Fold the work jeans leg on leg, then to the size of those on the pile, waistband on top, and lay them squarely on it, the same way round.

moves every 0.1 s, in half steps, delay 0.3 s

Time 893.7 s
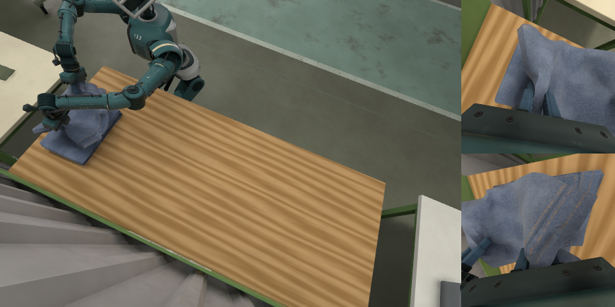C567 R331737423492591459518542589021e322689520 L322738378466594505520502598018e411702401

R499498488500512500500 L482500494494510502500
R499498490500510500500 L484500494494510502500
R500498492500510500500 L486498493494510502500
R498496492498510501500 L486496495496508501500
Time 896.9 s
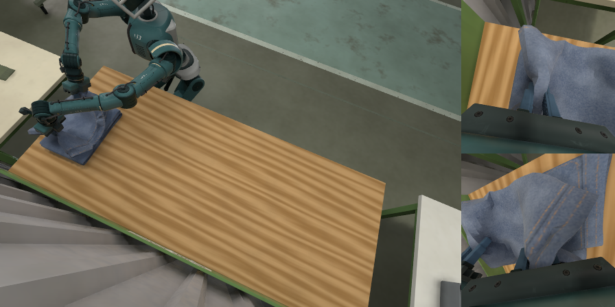C567 R330746417484591461534542584021e328693513 L313746374465593504537511592016e400706404

R502520506 L498522494
R502518508e497498503 L496520493
R504518509502500499500e499498502 L496520493498500501500
R504516509e497500503 L496520491
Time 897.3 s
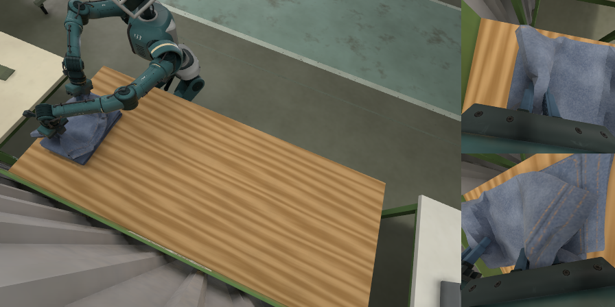C567 R331751418484591461535542584021e326695513 L313752374465593503537511592016e400709403

R504518509e495502503 L497518490498502501500
R502518508501500498500e496502501 L496518493
R502516508e496504499 L497516495498500501500
R502516506504502499500 L497516495
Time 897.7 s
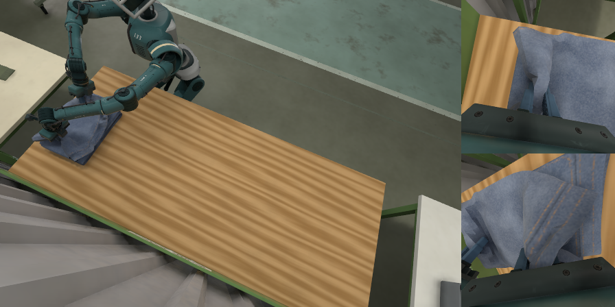C567 R331754419484591462534541584021e326694513 L312756372464593502537512592016e399711403

R501514504504502499500 L498518494
R501514504 L498518494
R501514504503500497500 L498518494498502501500
R501514504 L499520496
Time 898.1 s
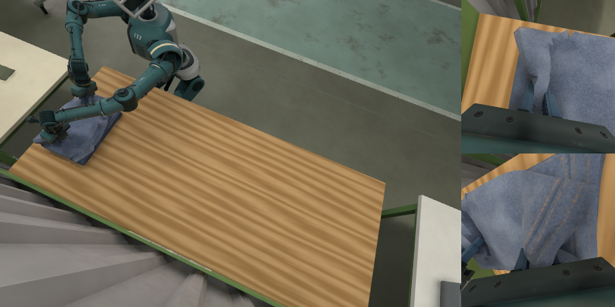C567 R332757421485592463535540585021e325695514 L312758370464593501537513592016e398712404

R501514502 L499520496
L499518498499500498500
hold
L501516498
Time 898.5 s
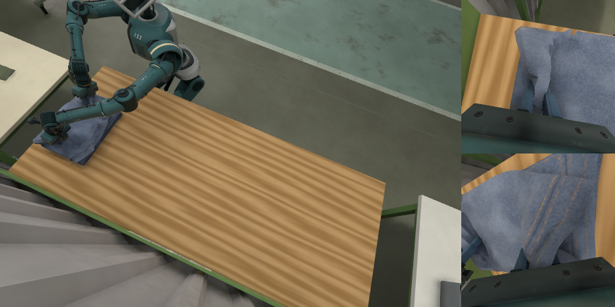C567 R332759422486592464535539585022e325696514 L311760370463593501537514592017e398713403

hold
L501514498
R500506500 L501508498
R501504502506500498515 L501504498499500498515
R502506506510500497510 L498504494499500498508
R504506509511500495514 L498502492498500501507
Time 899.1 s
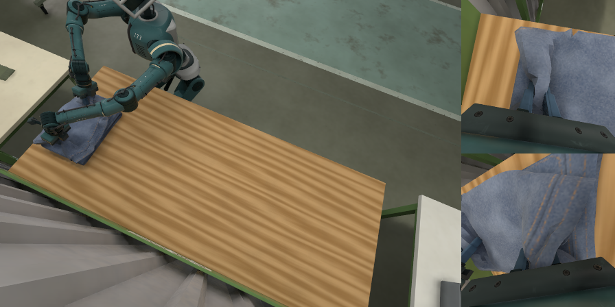C567 R332759422486592463535539585022e325696514 L311760370463593500537515592017e398713404

R504502509513500495500 L496502493496500501500
R505504511513500495517 L497500488496500501512
R504502509513500495500 L496502491496502501500
R503500510511500495510 L496500493496500501508
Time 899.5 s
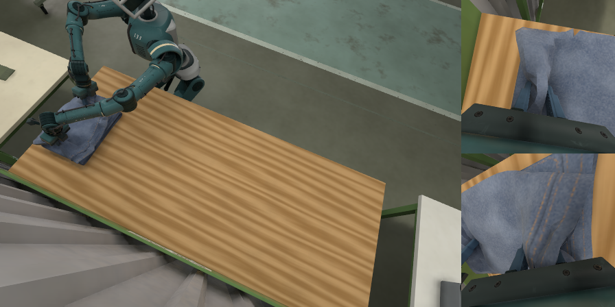C567 R333759423487594468535535587033e325696513 L311760369463593500537515592029e397713404

R505502511511500495500 L497500490496500501500
R505502511511500495511 L496500491496500501509
R505500511513500495500 L496500491496500501500
R504500509514500496511 L497500490496500501508
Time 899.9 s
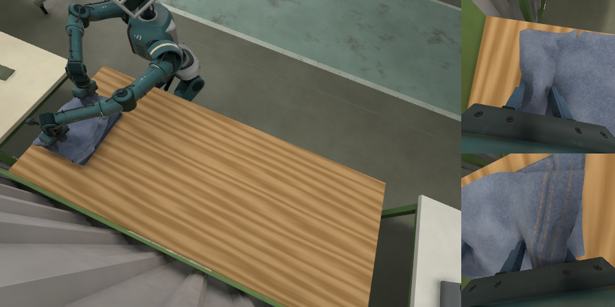C567 R334759425491597476536525590059e326698512 L310759367462592498537518591049e396713404

R505500511512500497500 L497500490496500501500
R505498511511500495510 L496500491496500501509
R503498512513500495500 L496500491496500501500
R504498509513500495510 L497500490496500501509
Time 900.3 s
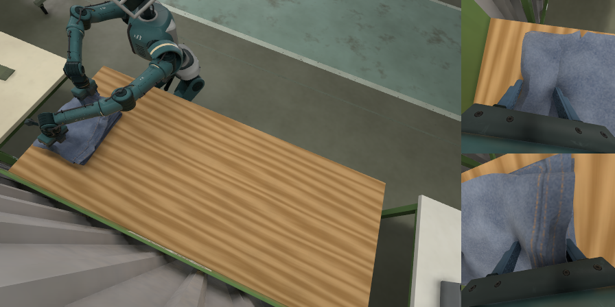C567 R335759427494599485537516592079e328699510 L309759365461592495537520591065e395713405

R504498509511500495500 L497500490494500502500
R505496511511500495511 L496500491496500501508
R505496511512500497500 L497498490496500501500
R503496510512500497500 L496500493496500501500
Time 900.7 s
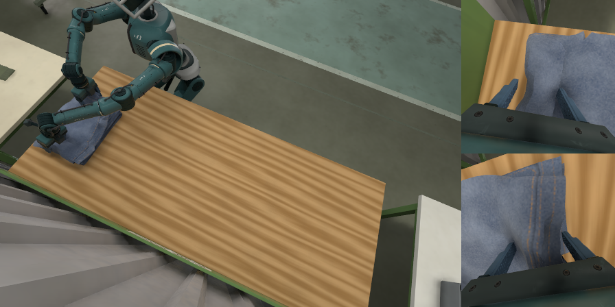C567 R336759430498600495537505593098e330701507 L309758363460591493537523590082e394713405

L498500492
R501500504
R501500502502500499500
hold
